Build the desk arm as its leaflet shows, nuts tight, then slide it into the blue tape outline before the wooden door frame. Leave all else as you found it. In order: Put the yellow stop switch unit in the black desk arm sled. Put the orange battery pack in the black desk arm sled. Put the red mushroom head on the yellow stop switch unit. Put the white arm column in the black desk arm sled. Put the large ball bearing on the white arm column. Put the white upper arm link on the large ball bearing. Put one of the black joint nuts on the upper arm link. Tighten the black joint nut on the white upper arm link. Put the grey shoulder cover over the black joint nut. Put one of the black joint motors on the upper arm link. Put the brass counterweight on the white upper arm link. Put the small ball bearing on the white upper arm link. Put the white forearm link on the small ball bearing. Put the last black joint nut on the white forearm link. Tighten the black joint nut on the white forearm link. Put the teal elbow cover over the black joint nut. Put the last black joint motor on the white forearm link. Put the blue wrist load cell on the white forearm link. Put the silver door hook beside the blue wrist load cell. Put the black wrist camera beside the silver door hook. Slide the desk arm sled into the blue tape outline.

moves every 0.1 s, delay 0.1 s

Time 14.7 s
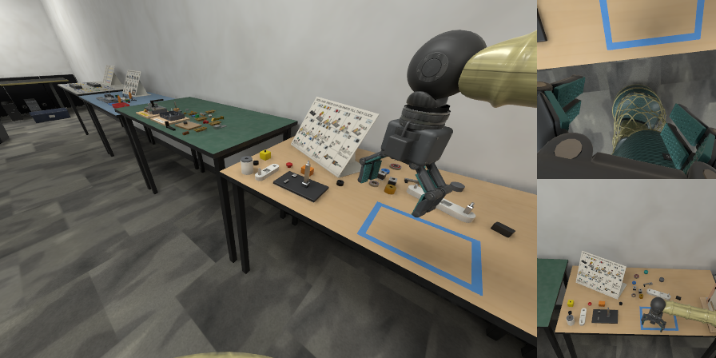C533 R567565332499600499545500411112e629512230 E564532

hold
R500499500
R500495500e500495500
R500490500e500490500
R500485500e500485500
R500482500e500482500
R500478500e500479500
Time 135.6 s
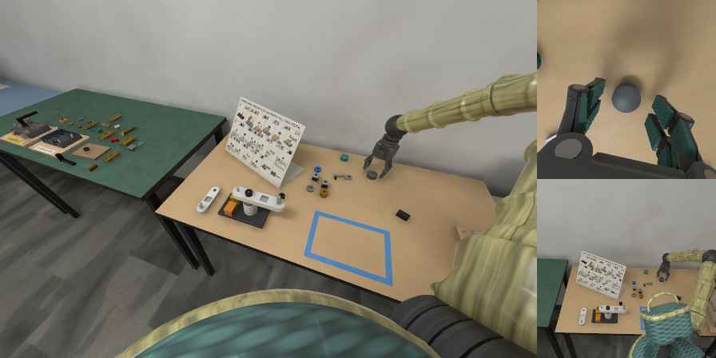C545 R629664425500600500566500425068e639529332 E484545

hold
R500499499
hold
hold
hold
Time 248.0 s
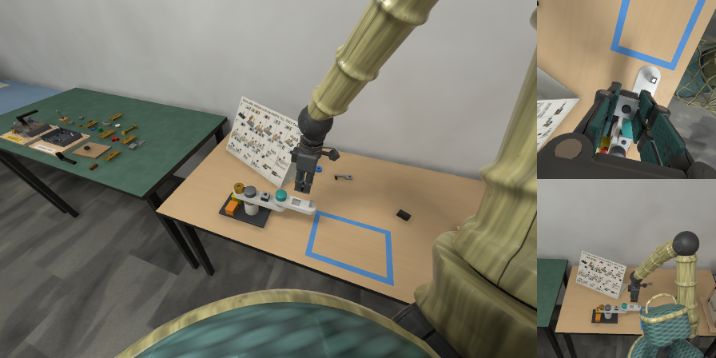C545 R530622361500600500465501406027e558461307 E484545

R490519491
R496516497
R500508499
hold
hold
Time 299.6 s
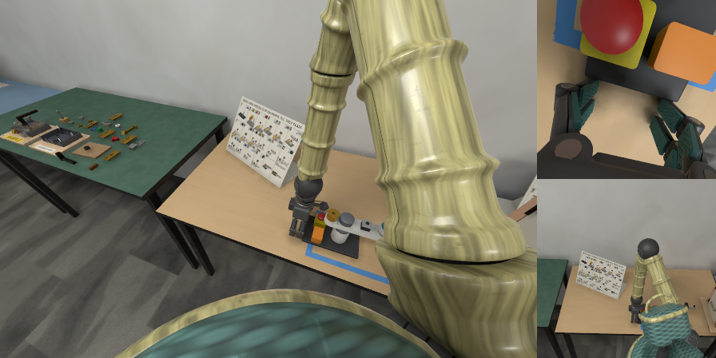C545 R537672353499600500466500406084e539493346 E484545

R532501487
R527501489
R520501492
R515501494
R509501496
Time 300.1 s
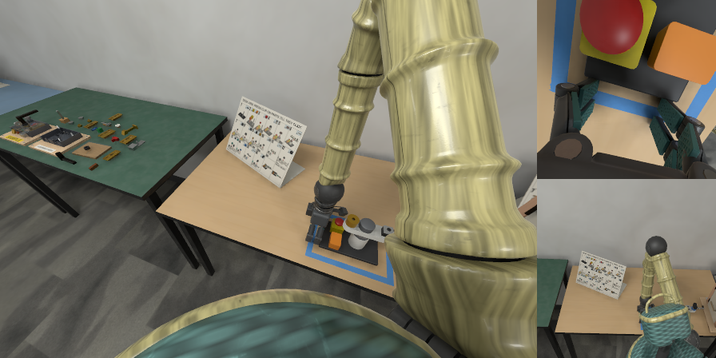C545 R549672349499600500466500406084e549493347 E484545

hold
hold
R495498501
R488495504500501500504
R485485506
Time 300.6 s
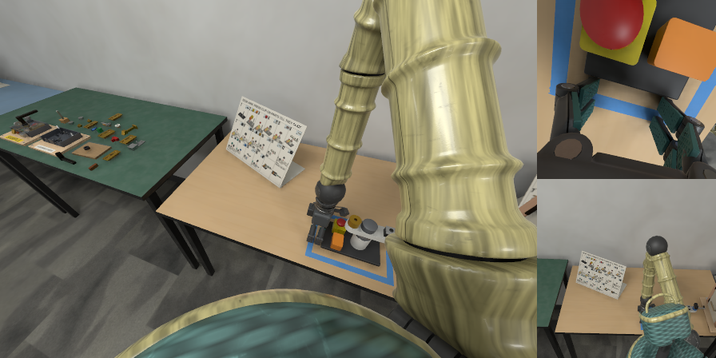C545 R547671349499600500465500406088e547492346 E484545

R486473505500500500508
R492459502
R498450500500500500509e511457455
R501446499
R501447499499500500506
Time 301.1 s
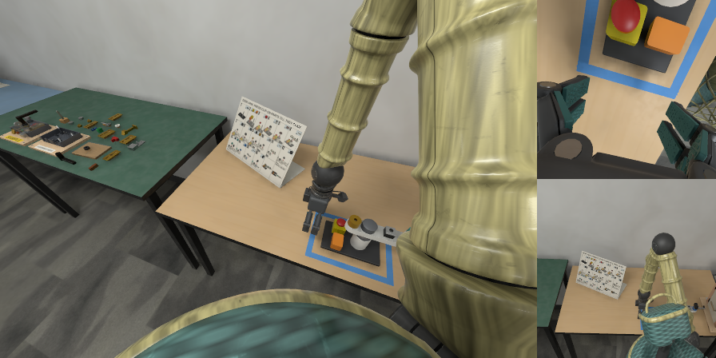C545 R544649351499600501465500406105e550473326 E484545

R500454500
R500463500
R500474500
R500483501e505491482
R500492501e503496492
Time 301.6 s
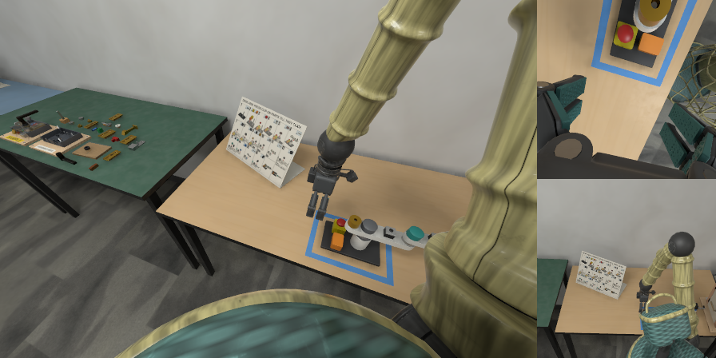C545 R544630351499600500465500406110e556461306 E484545

Re501499498
hold
hold
hold
hold
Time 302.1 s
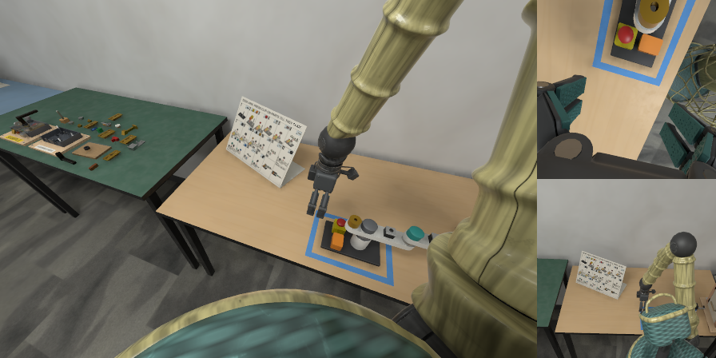C545 R544630351499600499465499406110e556460306 E484545

hold
hold
hold
hold
hold
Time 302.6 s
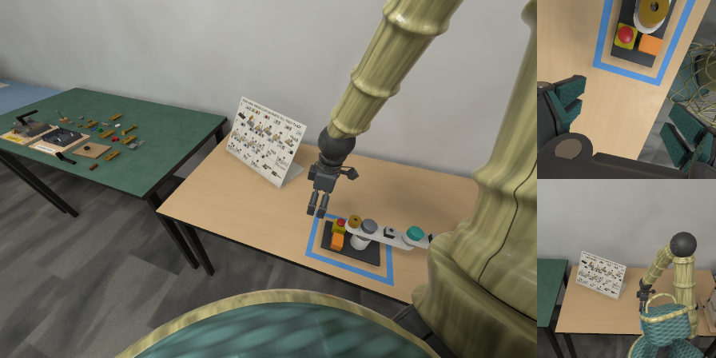C545 R544630351499600499465499406110e556460306 E484545

done
